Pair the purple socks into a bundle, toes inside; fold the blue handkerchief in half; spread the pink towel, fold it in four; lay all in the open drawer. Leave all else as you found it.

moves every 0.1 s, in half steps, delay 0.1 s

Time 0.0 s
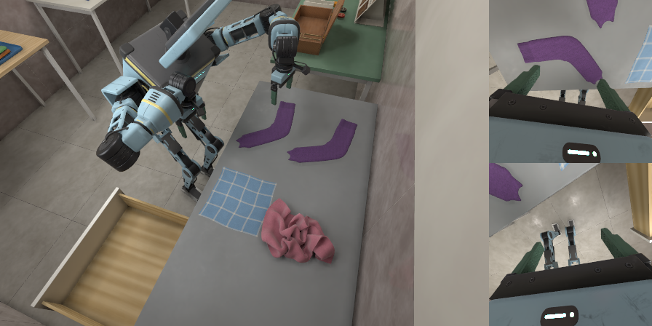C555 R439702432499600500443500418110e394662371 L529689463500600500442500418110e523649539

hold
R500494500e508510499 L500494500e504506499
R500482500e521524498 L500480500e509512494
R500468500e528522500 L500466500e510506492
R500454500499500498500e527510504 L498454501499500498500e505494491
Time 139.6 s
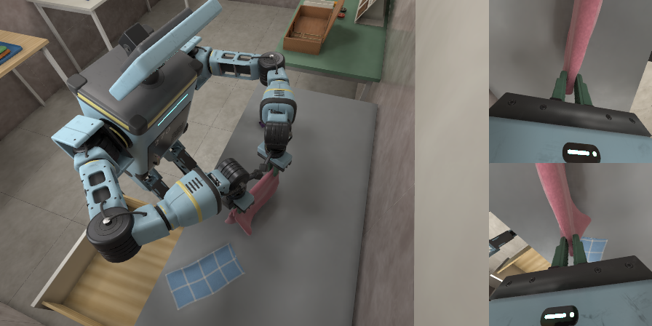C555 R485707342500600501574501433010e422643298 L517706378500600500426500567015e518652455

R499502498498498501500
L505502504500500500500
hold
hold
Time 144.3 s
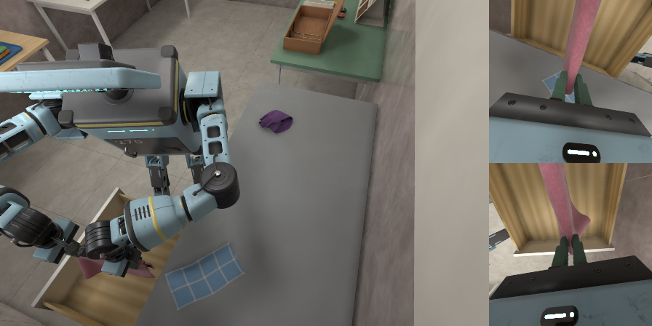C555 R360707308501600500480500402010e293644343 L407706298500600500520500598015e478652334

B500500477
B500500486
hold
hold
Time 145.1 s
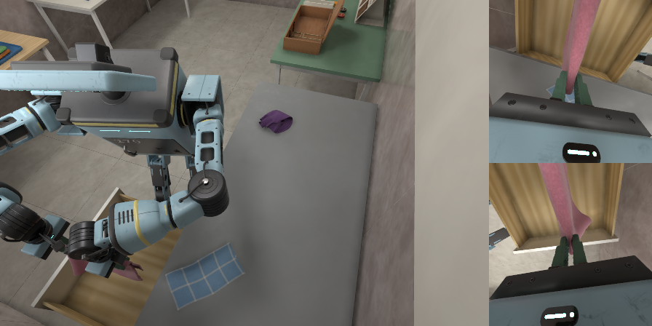C555 R353707310501600500475500403010e287644351 L399706298499600500526500597015e471652328

hold
hold
hold
hold
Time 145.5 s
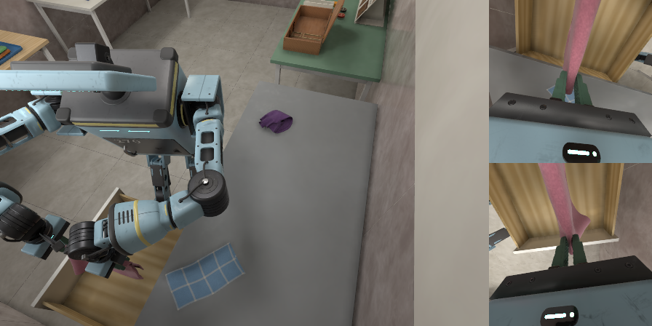C555 R353707310501600500474500403010e287644351 L399706298499600500526500597015e471652328

hold
hold
hold
hold
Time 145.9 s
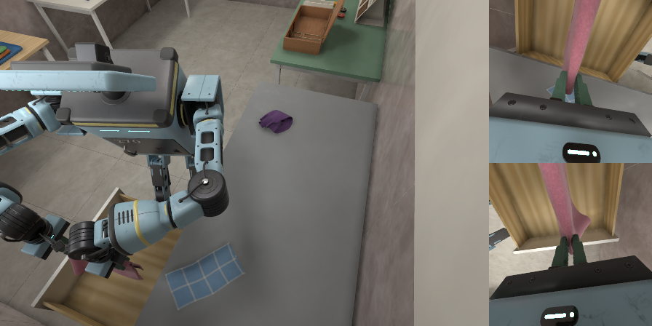C555 R353707310501600500474500403010e287644351 L399706298500600500526500596015e471652328

hold
R483522483492502502500 L483522479492502502500
R466546464484504505500 L465546458484504505500
R453562451480506507500 L451564447480504505500
R447568447478506507500 L446566439478504505500
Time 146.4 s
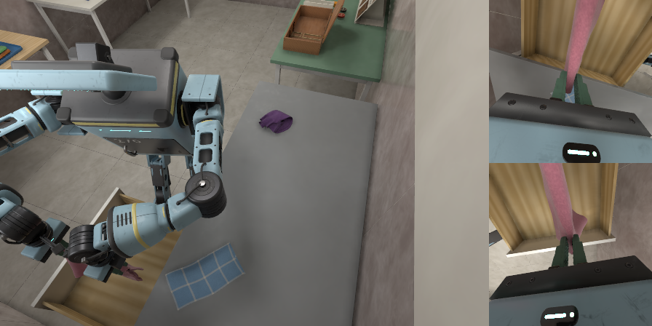C555 R350712307499600495473495404010e286646351 L396711294498600495527505596015e468655328

R446570445476506507500 L446570439476504507500
R446570445477506509500e492526504 L446568439476506507500e446536501
R448568445477504509500 L444570439476506507500e442536506
R448568445476504507500 L446570437474504508500
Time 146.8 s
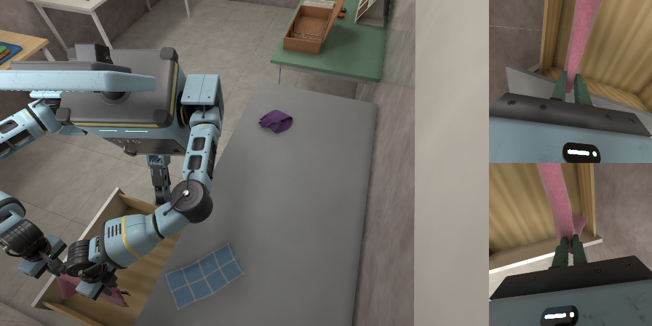C555 R339727295493598479470478407010e283653352 L384726281493598480530521593015e456663327

R453574447476504507500 L452574441476504507500
R461578446478504507500 L458578442478504507500
R473584452480502507500 L471584448480502507500
R482584463482500507500e523546489 L482582461482500505500
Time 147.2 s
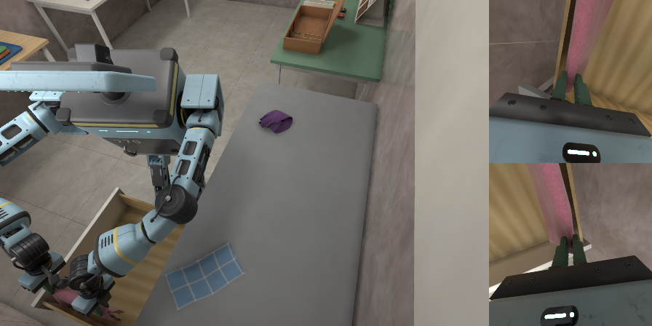C555 R330741285488593466469464412010e284661352 L375739270488594467531535588015e443673330

R498566500 L498566500
R514546537 L512546539
R524538563502500498500 L524538563502500500500
R526536568506500498500 L526536570506500500500e555504489
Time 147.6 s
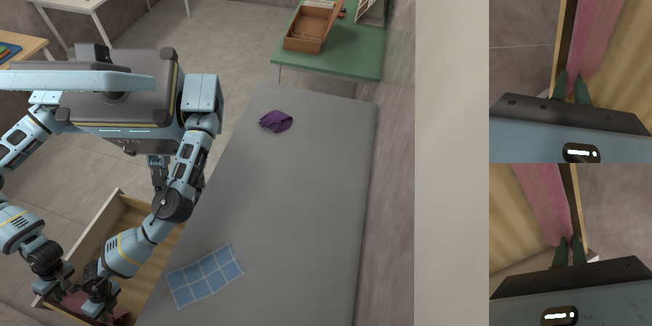C555 R329757283485589458470455416009e286669351 L373756267486589458530545584015e440682333

R527542574510500497500 L527540576512500497500e546504493
R527548578514500495500 L527546578516500495500e538512498
R527554578518500493500e502522504 L527554580518500493500e526522502
R527558572520500493500 L527558572520500493500e516524507
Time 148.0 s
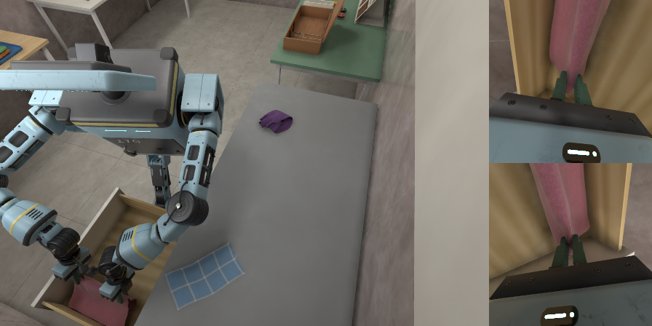C555 R334765297487592463469460413009e285674353 L378763281487592463531540587015e451684332

R521556551516500495500 L519556553518500495500
R512552531512500495510 L512550531512500495509
R505530516506500498505 L505528518
R505510512502500500512 L503510512502500500512
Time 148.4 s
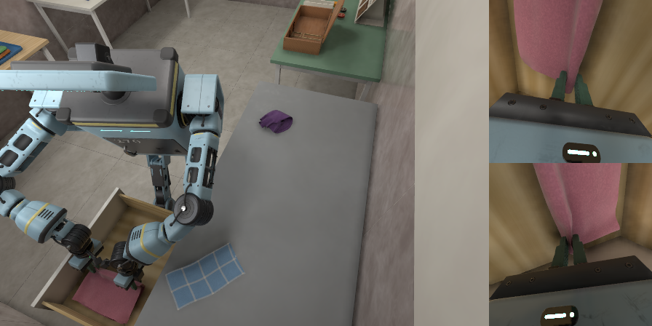C555 R338778311491596475467473409017e287680353 L383777295491596475532526591017e453689334

R505500510 L505500510
R505500512502500500515 L505500512
R507500520504500498500 L507500520502500498500
R510500529506500498500 L510502529506500498500
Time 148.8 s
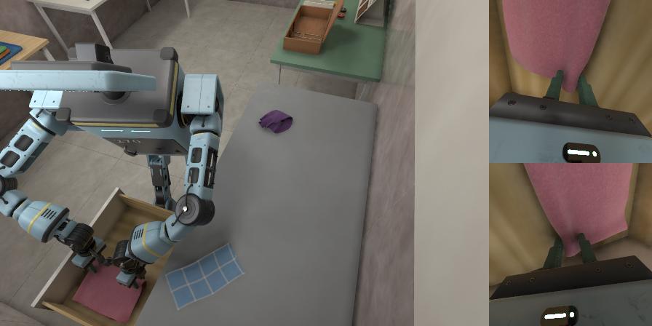C555 R339779313491597476467474409030e287681353 L384778297491597476532526591029e454690334

R512502535508500498500 L512500535508500498500
R512502535508500498500 L512500535508500498500
R507500522 L509500521506500498500
R502500506502500498500
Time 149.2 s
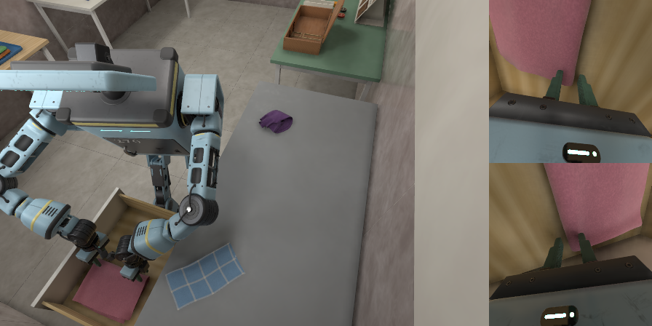C555 R341779320493598480467479408030e286682354 L386778304493598480533522592029e457690334

R500500500
hold
hold
hold
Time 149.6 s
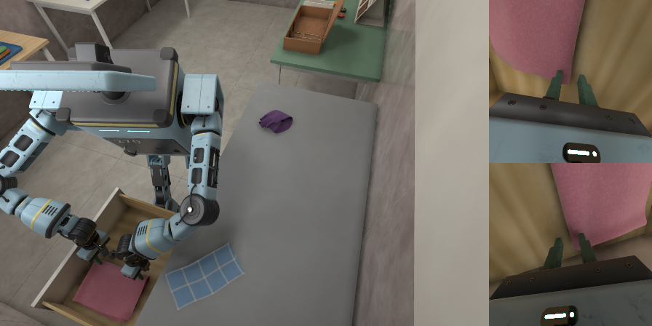C555 R342779321494598482467481408030e286682355 L387778305493598482533520592029e458690334

R502476504506500498500 L500478504506500498500
R502452508514500497500e490464497 L500452508514502495500
R502434508516500495500e486452497 L500434506516500495500
R502426508516500495500e482452501 L500428506516500495500
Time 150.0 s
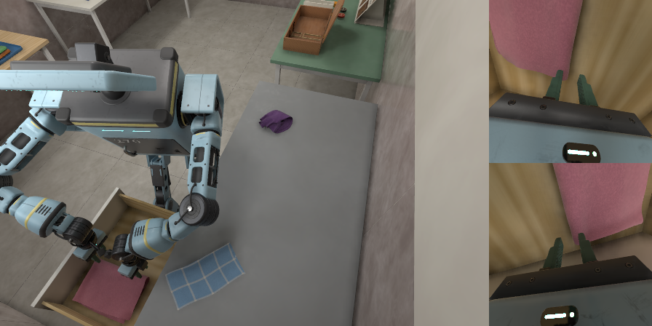C555 R342772322495599488467487407030e285678354 L387771306495599488534513593029e458687333

R500418504512500495500e480452505 L500418504512500495500
R500410502508500498500 L500408502508500498500
R500408502506500500500 L500406502506500498500e509444485
R502408500506500500500 L500408500506500498500e505444488
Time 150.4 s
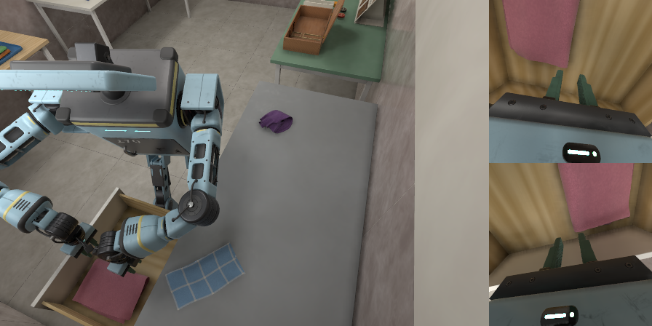C555 R342756323498600495466494406030e280667355 L387755307498600495534506594029e460678330

R500408500506500498500 L500408498506500498500
R502408500 L500410498506500498500
R500420502504500498500 L500420500
R500436500506500500500e496464504 L500434500504500498500
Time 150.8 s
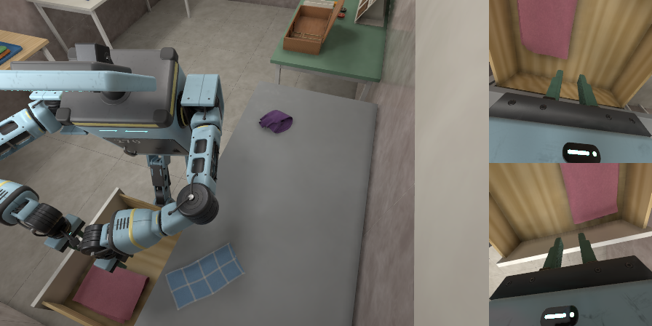C555 R343734323499600498466498406030e277658357 L387733307499600499534501594029e461667328

R500462500 L500462500
hold
hold
hold
hold
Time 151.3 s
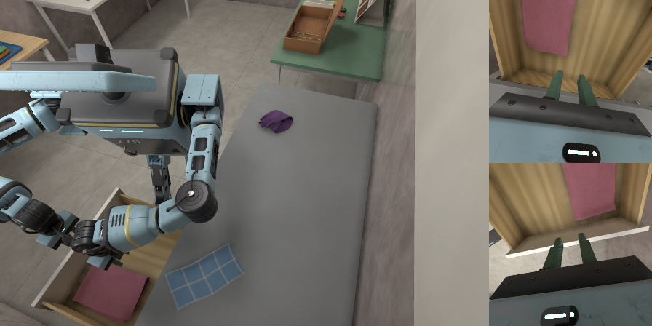C555 R343727323499600500467500406030e277653358 L387726307500600500534500594029e461662327

hold
B500500504
B500500519
B500500536
B500500546
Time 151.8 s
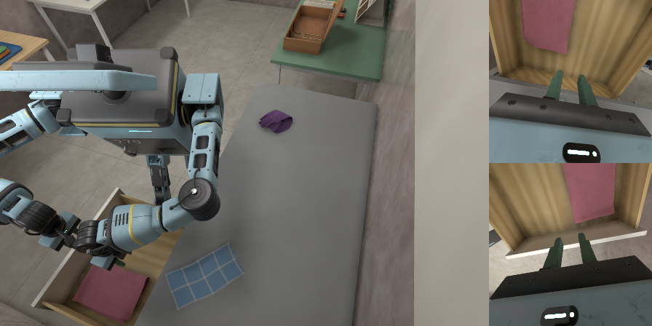C555 R346727321499600500470500405030e278653355 L392726307500600500531500595029e463662329

B500500544
B500500531
B500500513
hold
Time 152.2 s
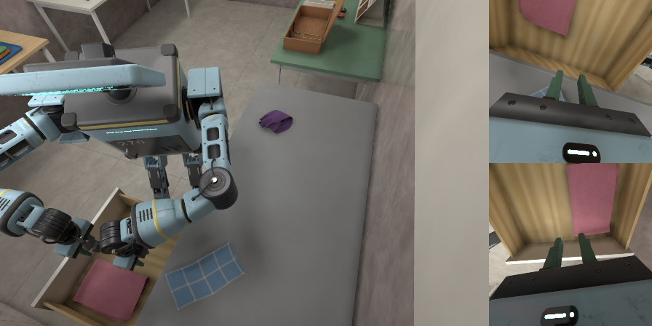C555 R359727316499600500480500402030e288653341 L405726307500600500520500598029e475662337

L498500500
hold
hold
R535498491500490500500 L534498507500490500503
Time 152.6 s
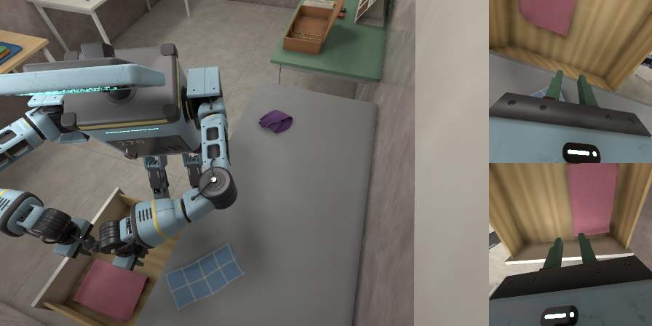C555 R359727316499600500480500402030e288653341 L405726307500600500520500598029e475662337

R572494482500482500503 L569494514500480500504
R596492476500476500500 L593492514500476500500
R600492474500474500500e590496455 L597492516500474500500e588490527
R600494474500472500500e596496460 L595494518500474500500e588488533
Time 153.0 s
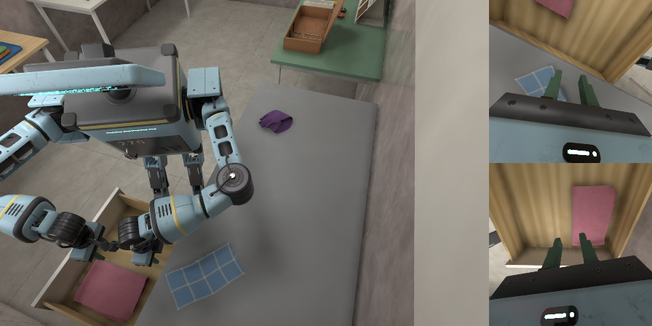C555 R374726312499600500494500400033e299653334 L420725309500600500506500600033e487662340

R599492474500474500503e597500468 L595492518500474500503e585490539
R601494474500474500500e597504474 L597494518500472500500e583494545
R601492472498474498500e596504480 L597494518502472500500e578494549
R601492472498472498500e598506486 L597494518502474500500
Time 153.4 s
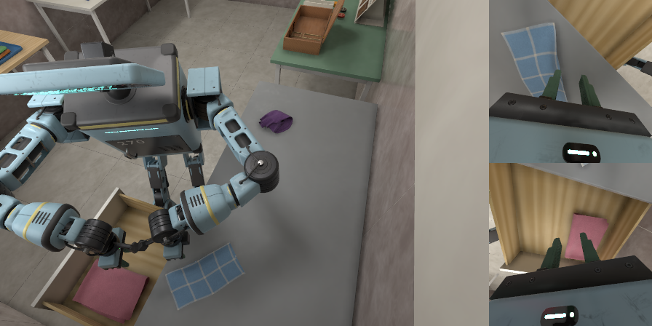C555 R396725307499600501514501401036e320653327 L440724314500600500485500599036e506660349

R599492474498474500503e599504494 L597490516500474500503
R598494476500474500500 L597492518500474498500
R599494474500474500500 L593496518500474498500
R582514477498478500500 L579516515502478500500
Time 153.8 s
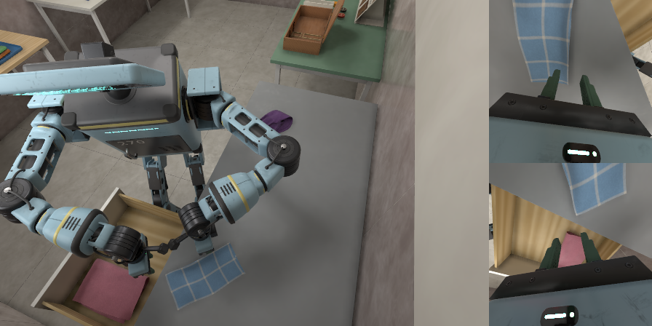C555 R417723301500600501534501406039e343655326 L462722317500600500466500594039e522659361

R562534483498484500500 L561534511500482500500
R533550489498490498500 L534548507
R510552495 L510550503
R498534498 L500532500
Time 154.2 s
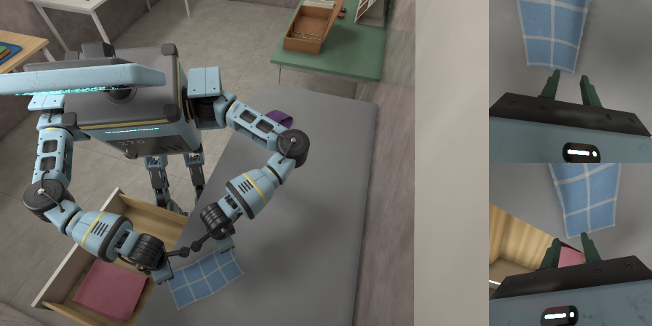C555 R429731298500600500544500410039e359661328 L473730319500600500456500590039e529662370

hold
L500500500
hold
R498504500 L500504500
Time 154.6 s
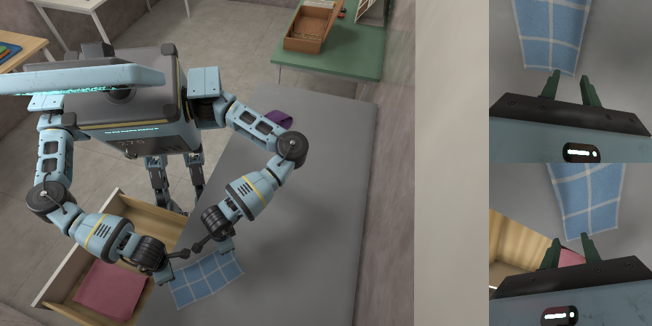C555 R429734298500600500544500410039e359663328 L472732319500600500457500590039e529663370

R498524502498502500500 L498524502498500498500
R498548506494502498500 L496546504494500496500
R497556508494502498500 L496556504494502498500
R498548504494502498500 L498550504496502498500
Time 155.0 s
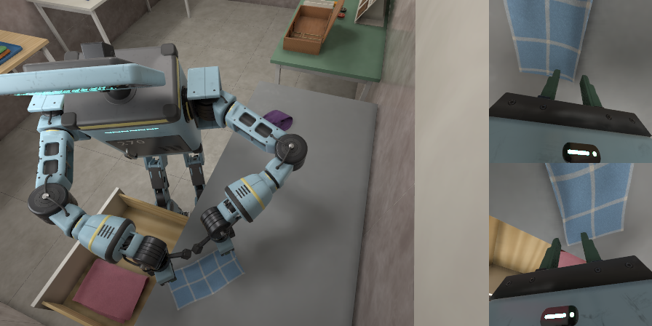C555 R428740299501600497543497410039e358666329 L472739320502600497457503590039e529666370

R500532502 L500530502
R500514500 L500514500498500500500
R500506500 L500508498
L500506500
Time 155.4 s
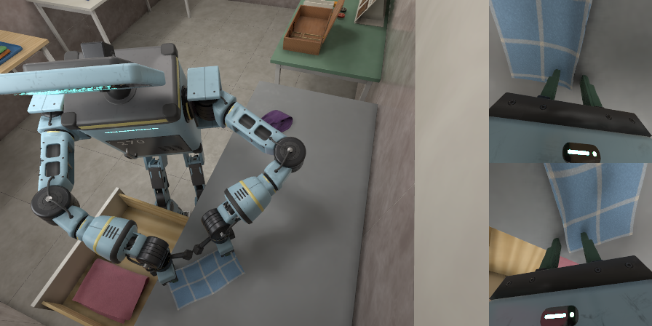C555 R428746300502600495542495410039e358670329 L472744320502600496457505590039e528669370

hold
R500506500500500500494 L500504498500500500494
hold
hold
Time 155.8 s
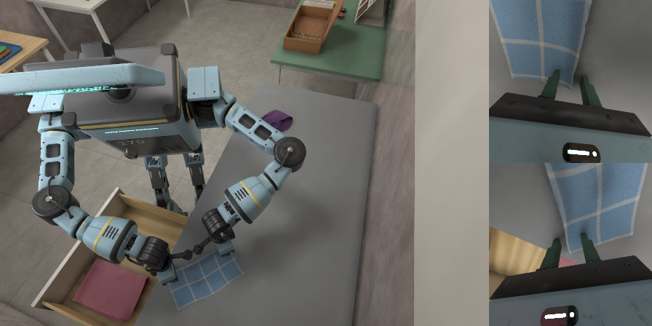C555 R428746300502600496543495410034e358670329 L471744320502600496458504590033e528669370

R502504496500500500494 L500504498500498500494
hold
R502504496498500500494 L500504498500500500494
hold
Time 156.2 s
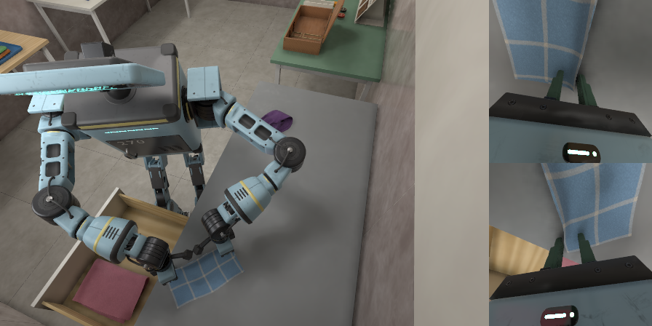C555 R428746300502600496543496410028e358670329 L471744320502600496457505590027e528669370

R500504498498500500494 L502504500500500500494
hold
R500504498500500500494 L500506502500500500494
hold
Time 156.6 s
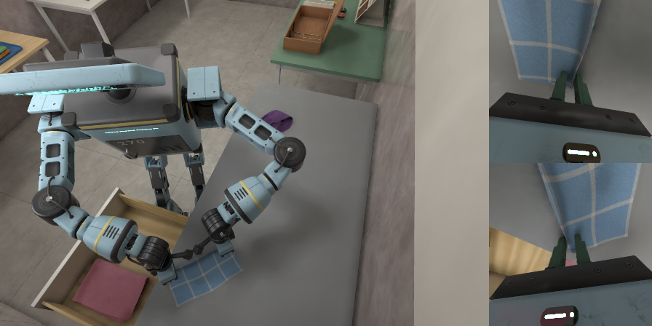C555 R428746300502600495543495410013e358670329 L471744320502600495457505590012e528669370

R500504498500502500496 L502506500502500500496
hold
R498506498500500500497 L502504500502500500497
hold
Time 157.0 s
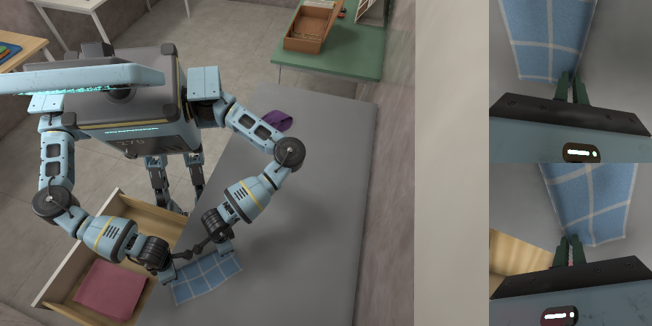C555 R428746300502600495542495409005e358670329 L471744320502600495457505590007e528669370

R498506500502500500497 L502506500500500500497
hold
hold
R498504498500500502504
L502506500500500500497
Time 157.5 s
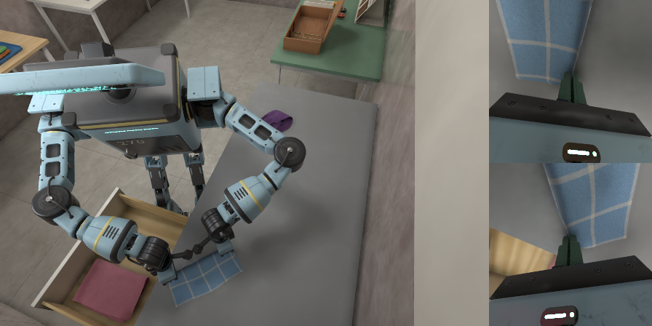C555 R428746300502600495542495410002e358670329 L471744320502600495457505590002e528669370

hold
hold
L502506500502498500504
hold
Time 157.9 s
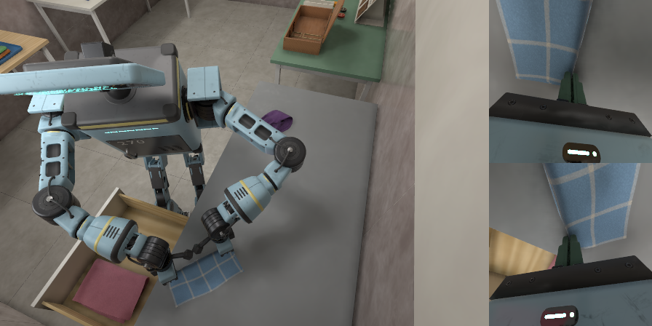C555 R428746300502600495542495410002e358670329 L471744320502600495457506590002e528669370

hold
R500476496502500500500 L504478494502500500500
R501448492504500502500 L505450490504500500500
R499426490506500502500 L503428488506500502500
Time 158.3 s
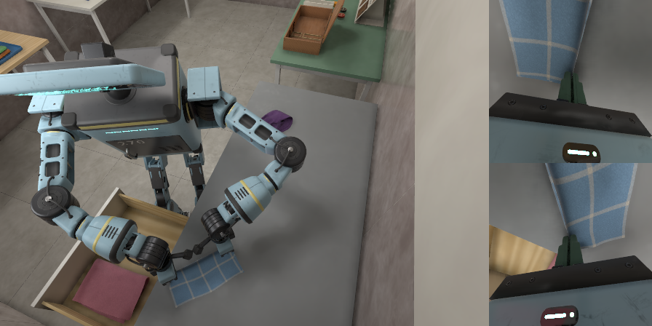C555 R429742299502600496542496410002e358670329 L472741319502600496457504590002e528669370

R495422494506500502500 L497424492508502503500
R476422502506506502500e475452492 L481422490506506502500
R457426512504512502500 L463426491504512500500
R434432521502518500500 L443434491502518500500e471468463
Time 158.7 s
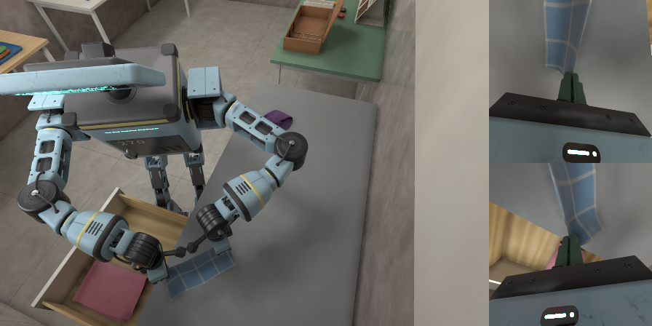C555 R425726299500600500540500408002e356661328 L469725317500600500460500592002e528663368

R419440527502522500500 L430442492500522500500
R411448533502524500500 L422450493500524500500
R409458534502524500500e401468504 L418458491500524500500
R405472534500528500500e397472511 L411470486498528500500
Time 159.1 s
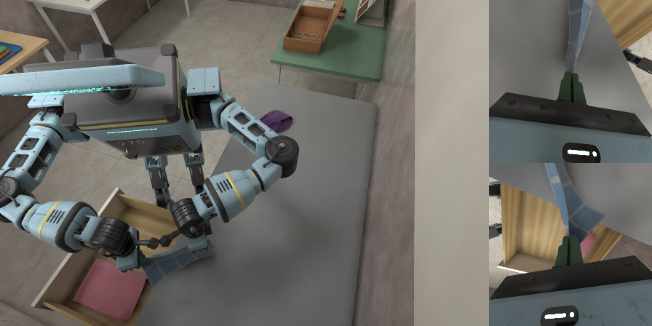C555 R408713304500600500525500403002e337652325 L454712316500600500475500597002e520657360

R401484534498532500500e398480518 L403482484496532500500
R397494533496532502500 L397494483496532502500
R397502533496532502500 L397502481496530502500
R397508533496532500500 L397508479494532501500e417500459
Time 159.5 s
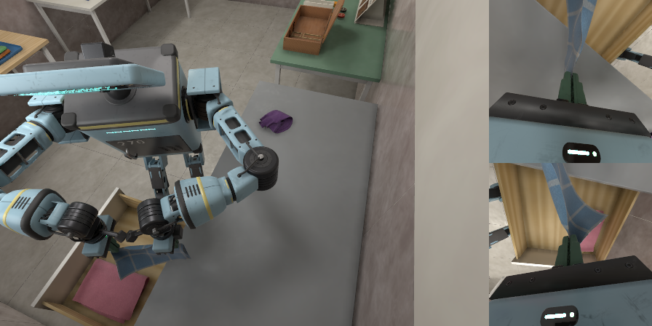C555 R386710311500600497502497400002e314648329 L433709312500600498498502600002e505655348

R399508532496530500500 L399508480494532501500e417498465
R409506529496528502500 L409504482494528501500e420500471
R424506526498524502500 L423506486496522502500e432504478
R457504514500514500500 L457504490498514500500
